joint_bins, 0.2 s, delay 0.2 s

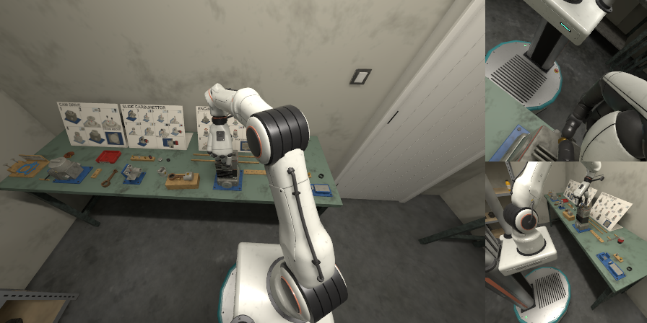R joints -27 35 76 -28 113 165, 545 260 1033, 20 0 -98, -98 -8 -20, 0, tips 23 54 155, 27 78 157, 9 63 90, -14 60 80, -31 59 72. Torso joints 571. Base. Head 3 49. Camera 19 161 1634, 65 3 -76, 5 -100 0

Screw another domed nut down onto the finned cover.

128 127 127 127 130 127 0 127 123 130 127 132 130 128 128 128 128 128 128 128 128 128 128 128 128 128 128 128
